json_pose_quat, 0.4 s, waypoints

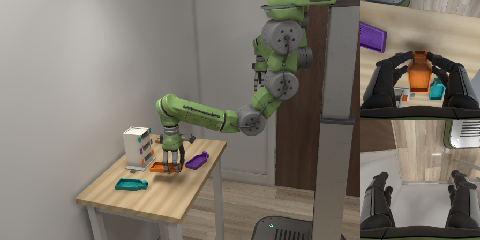R 271 -546 926, 0 0 -100, 0 100 0, 126, tips 18 -74 147, 18 74 147, -18 74 147, -18 -74 147. L 449 365 859, 0 1 -100, -9 100 1, 21, tips 18 18 144, 18 -19 144, -18 -33 146, -18 32 146. Camera -48 1380 1502, 38 -85 -37, -92 -38 -9
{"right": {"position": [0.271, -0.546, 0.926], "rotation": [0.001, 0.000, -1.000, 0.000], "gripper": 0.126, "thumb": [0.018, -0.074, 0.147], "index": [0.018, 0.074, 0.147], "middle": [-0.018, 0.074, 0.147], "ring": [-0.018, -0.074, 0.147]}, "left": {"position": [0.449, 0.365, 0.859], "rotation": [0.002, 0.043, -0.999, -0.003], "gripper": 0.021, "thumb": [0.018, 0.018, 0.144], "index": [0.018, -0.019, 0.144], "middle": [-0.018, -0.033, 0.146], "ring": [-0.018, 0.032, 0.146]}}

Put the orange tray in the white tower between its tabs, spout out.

{"right": {"rotation": [0.001, 0.000, -1.000, -0.001]}, "left": {"position": [0.475, 0.289, 0.851], "rotation": [0.000, 0.011, -1.000, 0.001], "gripper": 0.006, "thumb": [0.019, -0.013, 0.126], "index": [0.018, 0.026, 0.113], "middle": [-0.018, 0.026, 0.111], "ring": [-0.018, -0.025, 0.112]}}
